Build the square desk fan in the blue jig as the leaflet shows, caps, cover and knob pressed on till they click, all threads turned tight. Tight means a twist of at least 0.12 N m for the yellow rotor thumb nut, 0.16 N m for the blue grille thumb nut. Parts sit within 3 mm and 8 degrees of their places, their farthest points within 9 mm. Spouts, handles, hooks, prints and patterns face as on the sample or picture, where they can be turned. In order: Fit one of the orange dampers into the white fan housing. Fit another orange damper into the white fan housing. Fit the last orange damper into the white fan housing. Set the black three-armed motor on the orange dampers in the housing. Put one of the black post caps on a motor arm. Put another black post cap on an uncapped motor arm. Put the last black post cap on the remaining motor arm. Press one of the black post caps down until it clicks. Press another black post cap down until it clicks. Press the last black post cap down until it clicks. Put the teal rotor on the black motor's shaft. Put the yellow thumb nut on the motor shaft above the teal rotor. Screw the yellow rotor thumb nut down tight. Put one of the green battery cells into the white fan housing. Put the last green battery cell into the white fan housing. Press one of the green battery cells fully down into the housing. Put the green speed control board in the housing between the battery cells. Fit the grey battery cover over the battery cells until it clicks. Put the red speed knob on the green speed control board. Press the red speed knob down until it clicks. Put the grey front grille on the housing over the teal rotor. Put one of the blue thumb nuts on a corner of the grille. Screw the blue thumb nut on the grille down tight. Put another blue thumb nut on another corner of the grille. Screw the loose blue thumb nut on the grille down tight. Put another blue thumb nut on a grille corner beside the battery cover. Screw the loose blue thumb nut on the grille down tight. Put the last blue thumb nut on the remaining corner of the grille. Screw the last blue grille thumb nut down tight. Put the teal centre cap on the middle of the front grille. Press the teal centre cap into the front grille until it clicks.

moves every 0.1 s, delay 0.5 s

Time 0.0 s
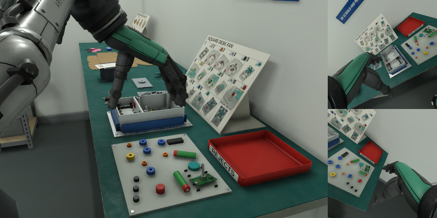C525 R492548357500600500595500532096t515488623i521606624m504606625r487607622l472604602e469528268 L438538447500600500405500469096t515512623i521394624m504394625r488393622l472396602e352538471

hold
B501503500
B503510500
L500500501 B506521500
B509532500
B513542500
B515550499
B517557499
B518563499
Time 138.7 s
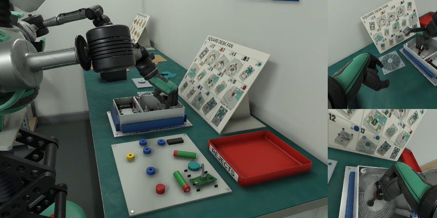C525 R505602469501600502597499477000t521544580i518543623m506543574r490541566l478539560e473533391 L457570525507595470402500478028t515483624i515424625m507456574r490460566l479461560e351543561

R495495502499497501500i499508503e499494498
R492488502499491501500i499509502e499492493
R489482502500485500500i499503501e499491487
R485481502500478500500i500497499e498488480
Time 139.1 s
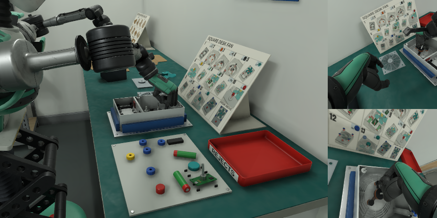C525 R504602469500600502597500478000t520543580i518544623m506543574r490541566l478539560e473533391 L457570525507595470402500478028t515483624i515424625m507456574r490460566l479461560e351543561

R482485503500472500500i501493498
R481493504500469500500i501496499
R481502504500470500500i500498499
R484510503500474500500
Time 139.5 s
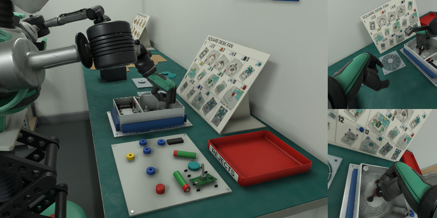C525 R501598470499600501599501489000t521544580i517554626m506543574r490541566l478539560e472530388 L457570525507595470402500478028t515483624i515424625m507456574r490460566l479461560e351543561

R486514502500478501500e500504486
R491513501500486501500i500498500e500503493
R495508501500493500500
R498504501
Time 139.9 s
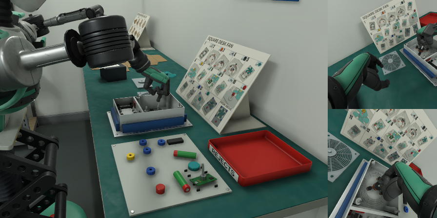C525 R495595471499600500597501525000t521544580i517548625m506543574r490541566l478539560e472528382 L457570525507595470402500478028t515483624i515424625m507456574r490460566l479461560e351543561

Ri500502501
hold
hold
hold
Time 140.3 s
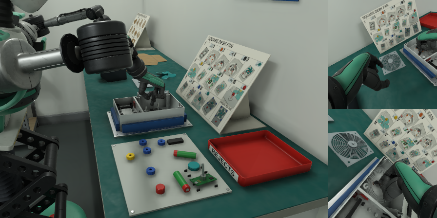C525 R490599472499600500587501549000t521544580i517547624m506543574r490541566l478539560e472529376 L457570525507595470402500478028t515483624i515424625m507456574r490460566l479461560e351543561

R501501500
R501504500
R500507500
R500510500
R500512500
R499516500500499501500
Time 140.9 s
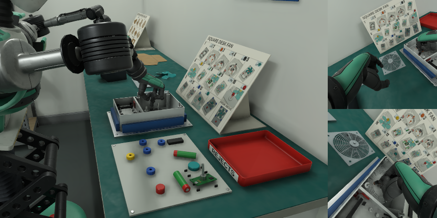C525 R489600472499600500587501550000t521544580i517548625m506543574r490541566l478539560e472530376 L457570525507595470402500478028t515483624i515424625m507456574r490460566l479461560e351543561

R499519500i499502501
R498520499
R497520498i499505502
hold
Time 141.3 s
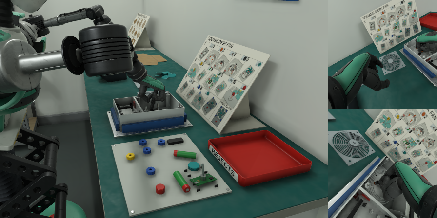C525 R490602472500600500587500550000t521544580i518546624m506543574r490541566l478539560e472531377 L457570525507595470402500478028t515483624i515424625m507456574r490460566l479461560e351543561

Ri498507503
hold
R496519498i498509503
R496516498i498508503
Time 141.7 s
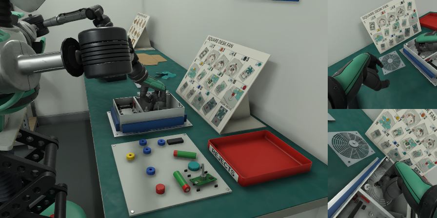C525 R491602473500600502586499551000t521544580i518542623m506543574r490541566l478539560e472532376 L457570525507595470402500478028t515483624i515424625m507456574r490460566l479461560e351543561

R495512498i498509503
R496503497498501502500i498510503
R498494496i498511503
R501483492499505501500i498510503e497489495
R504475486500508500500i499506502e495484491
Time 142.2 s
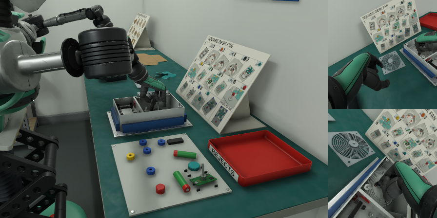C525 R491602473500600502586499551000t521544580i518543623m506543574r490541566l478539560e472532376 L457570525507595470402500478028t515483624i515424625m507456574r490460566l479461560e351543561

R506480479500513499500i500498499
R508492474500516500500i501494498
R507507475500515500500
R507515479499513500500i501496499
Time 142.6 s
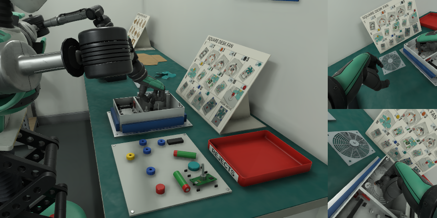C525 R490602472498600500587501550000t521544580i517549625m506543574r490541566l478539560e472532376 L457570525507595470402500478028t515483624i515424625m507456574r490460566l479461560e351543561

R504516487499508500500
R502511494i500499500
R500505498500501500500i500501500
R500502499
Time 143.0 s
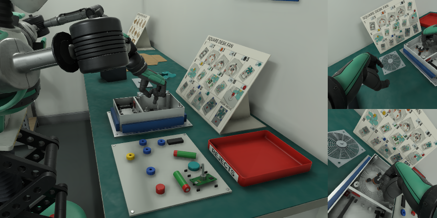C525 R492595464499600501594501535000t521544580i517550625m506543574r490541566l478539560e470528371 L457570525507595470402500478028t515483624i515424625m507456574r490460566l479461560e351543561

hold
hold
Ri499502501
hold
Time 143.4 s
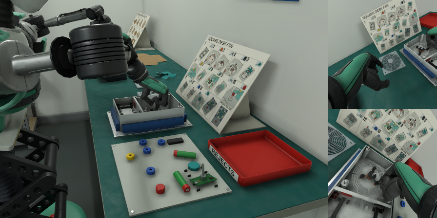C525 R494600458499600501597501523000t521544580i517547624m506543574r490541566l478539560e471530369 L457570525507595470402500478028t515483624i515424625m507456574r490460566l479461560e351543561

hold
R500501500
R500504500
R500507499
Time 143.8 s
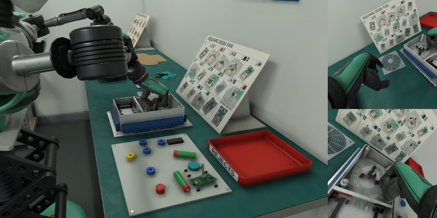C525 R494600458499600501597501523000t521544580i518546624m506543574r490541566l478539560e471530369 L457570525507595470402500478028t515483624i515424625m507456574r490460566l479461560e351543561

R500510499
R500512500e501502503
R499517499
R499519499
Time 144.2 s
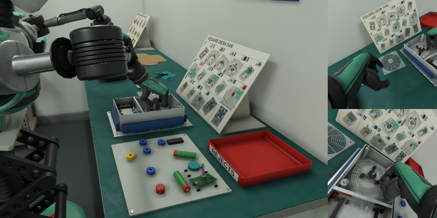C525 R494601458499600501597501523000t521544580i517548624m506543574r490541566l478539560e471530369 L457570525507595470402500478028t515483624i515424625m507456574r490460566l479461560e351543561

R498521499
Ri499507503
hold
R496520499498500503500r500500501
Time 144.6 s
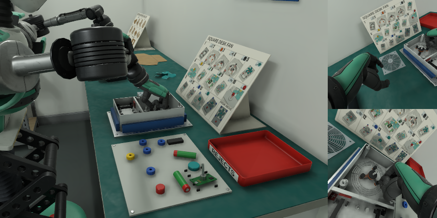C525 R495602458500600502597499523000t521544580i518544623m506543574r490541566l478539560e471531369 L457570525507595470402500478028t515483624i515424625m507456574r490460566l479461560e351543561

hold
hold
R497517499i498509503
R496512499i498510503
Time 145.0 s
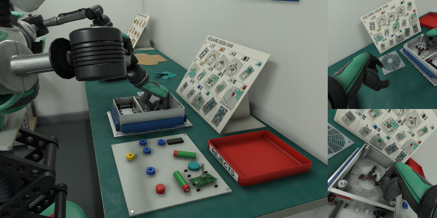C525 R495603458501600502597499523000t521544580i518542622m506543574r490540566l478539560e471531369 L457570525507595470402500478028t515483624i515424625m507456574r490460566l479461560e351543561

R496502499i498510503
R497492499i498510503
R499480499i498511503e497489497
R500472500i499506502e496486498
R499476500i500499500e497489498
R499485500i501496499e498493498 Le500499500
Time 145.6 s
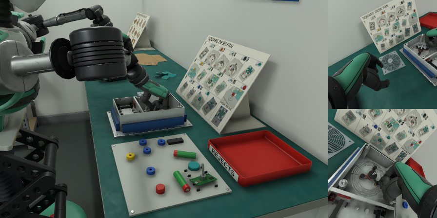C525 R495602458500600501597500523000t520543580i518544623m506543574r490540567l478539560e471531369 L457570525507595470402500478028t515483624i515424625m507456574r490460566l479461560e351543561

R500494500
hold
hold
hold
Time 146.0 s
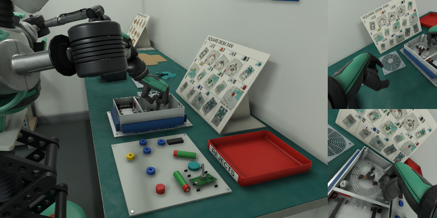C525 R494596458499600501597501523000t521544580i517552626m506543574r490540567l478539560e470528368 L457570525507595470402500478028t515483624i515424625m507456574r490460566l479461560e351543561

hold
R498501505500497500500
R496502511500493500500
R493506520500487500500
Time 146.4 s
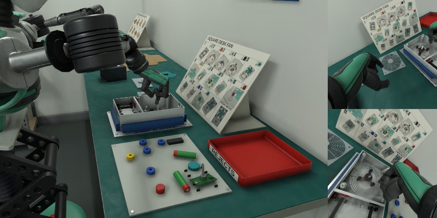C525 R494592458499600500597501523000t521544580i517548625m506543574r490540567l478539560e469526368 L457570525507595470402500478028t515483624i515424625m507456574r490460566l479461560e351543561

R491511526500484500500
R490516527500484500500
R492517523501486500500e504508513
R495514514501491500500e502503509
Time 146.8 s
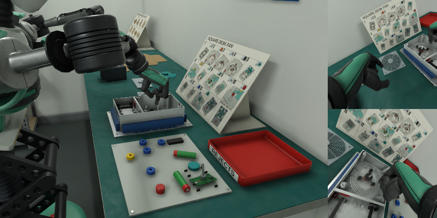C525 R494592459499600500597501525000t521544580i518548625m506543574r490540567l478539560e470527369 L457570525507595470402500478028t515483624i515424625m507456574r490460566l479461560e351543561

R498509506500496500500e501502506
R499504502500498500500
hold
hold
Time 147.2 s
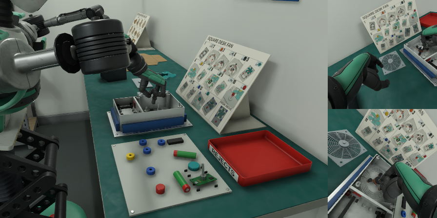C525 R491596468499600500590501543000t521544580i518548625m506543574r490540567l478539560e471529373 L457570525507595470402500478028t515483624i515424625m507456574r490460566l479461560e351543561

hold
hold
R500501500
R500504500
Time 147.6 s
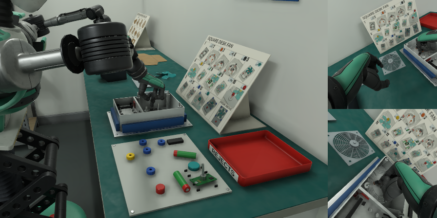C525 R489600472499600500586501551000t521544580i518548625m506543574r490540567l478539560e472530376 L457570525507595470402500478028t515483624i515424625m507456574r490460566l479461560e351543561

R500508500
R500511500
R500514500
R499519499
R499521499i499503501
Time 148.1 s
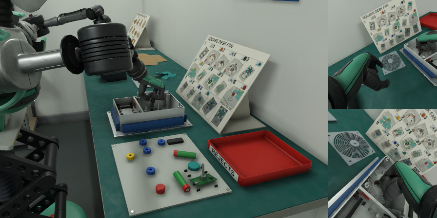C525 R489601472498600500586501551000t521544580i518548625m506543574r490540567l478539560e472531376 L457570525507595470402500478028t515483624i515424625m507456574r490460566l479461560e351543561

R498523498
hold
R496523497498500502500
hold
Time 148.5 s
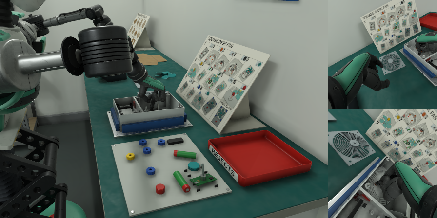C525 R490602473500600502586499551000t521544580i518544623m506543574r490540567l478539560e472532376 L457570525507595470402500478028t515483624i515424625m507456574r490460566l479461560e351543561

Ri498509503
R495522497
R495519497i497513504
R496514498i497514504
R497504498i497514504
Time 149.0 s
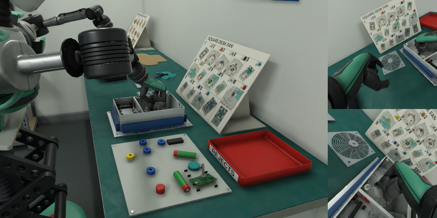C525 R491603473500600503586498551000t521544580i518541622m506543574r490540567l478539560e472533376 L457570525507595470402500478028t515483624i515424625m507456574r490460566l479461560e351543561

R497493498i497514504e498491501
R499481499i498511503
R500472500i499505501
R499475499i501495499
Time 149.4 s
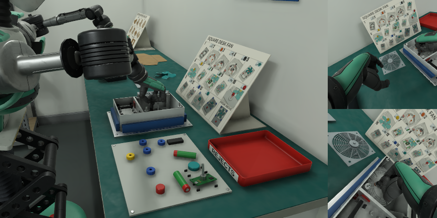C525 R490603473500600502586499551000t520543581i518543623m506543574r490540567l478539560e472533376 L457570525507595470402500478028t515483624i515424625m507456574r490460566l479461560e351543561

R499484499i501495499
R500492500i501496499
hold
hold
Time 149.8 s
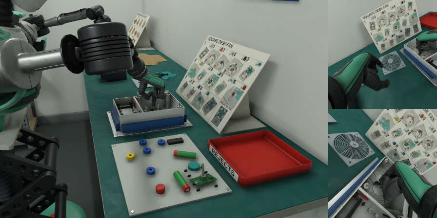C525 R490598472499600501586501551000t521544580i516555626m506543574r490540567l478539560e472530376 L457570525507595470402500478028t515483624i515424625m507456574r490460566l479461560e351542561

hold
R500499493 L503502505501500500500t500502500i500498500
R502496485501501501500 L507505511503500501500
R504492472503501502500 L512509521505500501500
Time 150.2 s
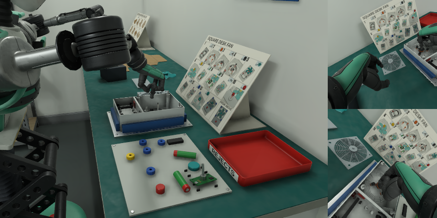C525 R489592472499600500586501551000t521544580i517548625m506543574r490540567l478539560e471527375 L457570525507595470402500478028t515483624i515424625m507456574r490460566l479461560e351542561

R505489460504502502500e488500453 L518512529506499502500
R507486447505502503500e480502442 L523516539508498502500
R508484440506502504500e472507435 L527518545510498502500
R508482436506502504500e463513432 L529519549511499502500
R507482435506503503500e458517439 L530520550512499503500
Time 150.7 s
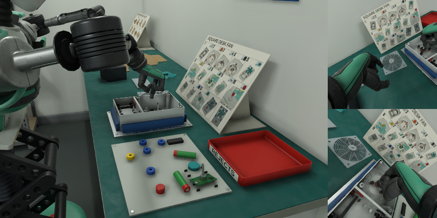C525 R490591468498600501587501550000t521544580i518548625m506543574r490540567l478539560e470527368 L459571528506596473402500478030t515484624i515422625m507456574r490460566l479461560e353541562

R507483435506503504500e454521445 L530522550512498503500
R508482435506502504500 L530521550512498502500
R508483435506502504500 L530521550511498502500
R508483436505502503500 L530521550511498502500e538494495
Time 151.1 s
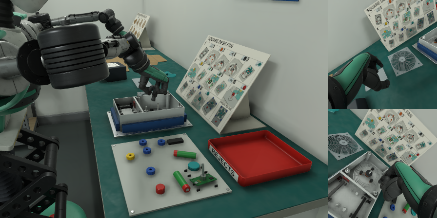C525 R492586450495600508588501548000t521544580i518548625m506543574r490540567l478539560e463529349 L467577543504598482403500476031t515485624i515422625m507456574r490460566l479461560e359540562

R508485443505502503500 L531521550512498503500
R506487452504502503500 L531521551512499503500
R505491465503501502500 L530522549511499502500
R503494478502501501500 L528522547511499502500
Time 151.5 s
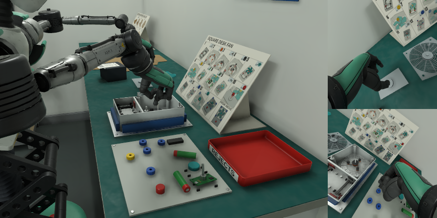C525 R495577422490598519589500545000t521544580i518548625m506543574r490540567l478539560e439539322 L480587566499600500403499474031t515485624i515422625m507456574r490460566l479461560e374536562

R501497489 L524519539509499502500
R500499497500500501500 L519516531508499501500
L512511520505499500500
L507507511503499500500
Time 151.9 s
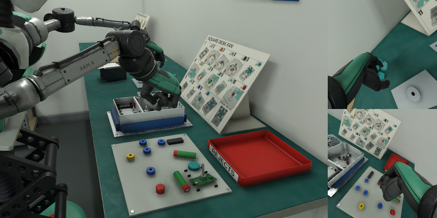C525 R498572402488596526591500542000t521544580i518548625m506543574r490540567l478539560e427545316 L491594585494599513404498472031t515485624i515422625m507456574r490460566l479461560e388535559

hold
hold
hold
hold
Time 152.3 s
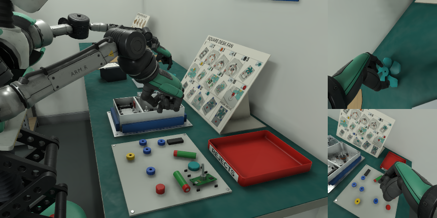C525 R498570396487595528591500541000t521544580i518548625m506543574r490540567l478539560e424547315 L500602602491596525404499471031t515485624i515422625m507456574r490460566l479461560e405541552

hold
hold
hold
hold
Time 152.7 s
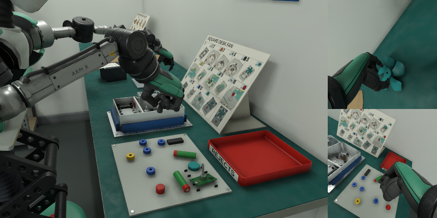C525 R498570396487595528591500542000t521544580i518548625m506543574r490540567l478539560e424547315 L502603605491596528405499470031t515485624i515422625m507456574r490460566l479461560e409544549

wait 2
L500503500
L500506500
L500509500501500500500
L500510500
L500509500
L500505500
hold
L500500500
